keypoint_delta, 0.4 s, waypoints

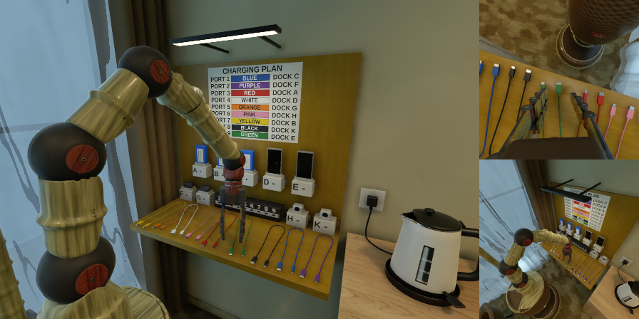R -28 491 756, -3 98 -18, -99 0 13, 50. Base. Camera 552, 0 26 97, 100 0 0

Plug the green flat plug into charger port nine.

R500506501501501501501501501
